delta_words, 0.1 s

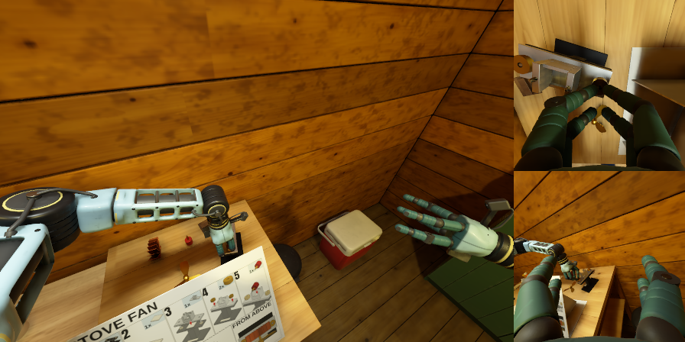R 353 343 277, -76 7 65, 62 37 69, 112, tips 19 -66 131, 19 66 131, -19 66 131, -19 -66 131. L -111 579 324, 0 100 1, 45 0 -89, 6, tips 19 12 131, 19 -10 131, -19 -11 131, -19 11 131. Base. Camera 713, 0 62 78, 100 0 0

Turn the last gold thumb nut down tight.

R away 1 L right 5 up 5 near 5 tipnear 1 ccw 24t500495498i500495503m500500500r500500500 B500500500
